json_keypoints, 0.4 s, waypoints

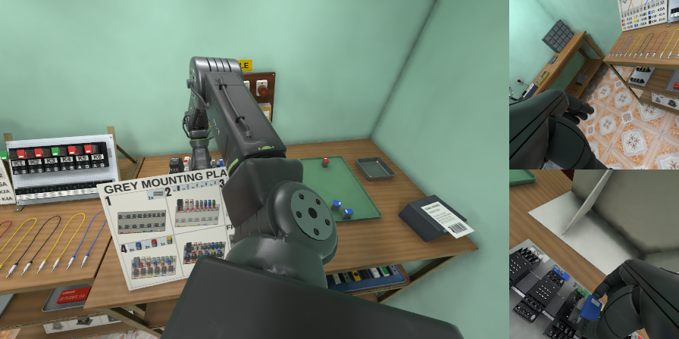R 376 -545 884, 5 -14 -99, -38 91 -15, 13, tips 11 22 104, 12 57 105, 5 37 53, -9 36 47, -18 35 43. L 507 257 1161, 0 0 -100, -100 0 0, 81, tips 13 10 103, 18 -89 104, 3 -90 105, -11 -90 102, -24 -88 86. Base. Head -75 43. Camera 75 -81 1406, 19 -71 -68, -97 -26 0
{"right": {"points": [369.8, -528.1, 1002.5, 382.0, -560.0, 886.4, 369.7, -530.2, 881.5], "thumb": [10.8, 21.9, 104.0], "index": [12.3, 56.7, 105.1], "middle": [5.5, 37.5, 52.9], "ring": [-8.8, 36.3, 47.3], "little": [-18.4, 35.2, 43.1]}, "left": {"points": [507.2, 257.0, 1280.7, 456.7, 257.0, 1160.8, 557.3, 257.0, 1160.6], "thumb": [12.6, 10.4, 103.3], "index": [17.7, -89.0, 104.2], "middle": [3.4, -89.5, 105.2], "ring": [-10.5, -90.1, 102.1], "little": [-23.7, -87.9, 85.7]}, "base": [0.0, 0.0, 0.000], "head": [-1.309, 0.751]}

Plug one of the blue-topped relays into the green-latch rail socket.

{"right": {"points": [370.9, -532.3, 1001.1, 379.3, -555.2, 883.1, 371.5, -536.5, 880.7], "thumb": [13.3, 40.6, 98.2], "index": [15.5, 36.7, 98.1], "middle": [5.5, 37.5, 52.8], "ring": [-9.0, 35.7, 46.8], "little": [-17.9, 34.4, 42.8]}, "left": {"points": [507.0, 257.2, 1280.7, 456.5, 257.0, 1160.8, 557.1, 257.0, 1160.6]}, "base": [-0.1, 0.0, 0.000]}
